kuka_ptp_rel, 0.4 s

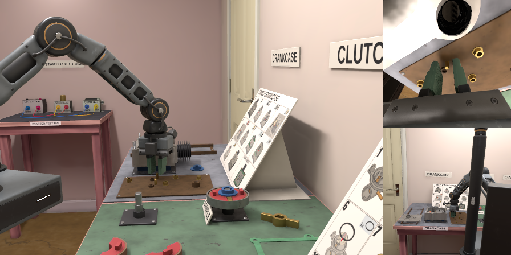R joints -51 42 92 0 46 -43, 379 391 31, 0 0 -100, 100 8 0, 22. Torso joints 507. Base. Camera 886 -582 354, -36 91 -17, 93 37 -2

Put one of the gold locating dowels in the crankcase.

PTP_REL {A1 -0.02, A2 0.62, A3 0.05, A4 -0.01, A5 -0.63, A6 0.03}
GRIP(0.2)
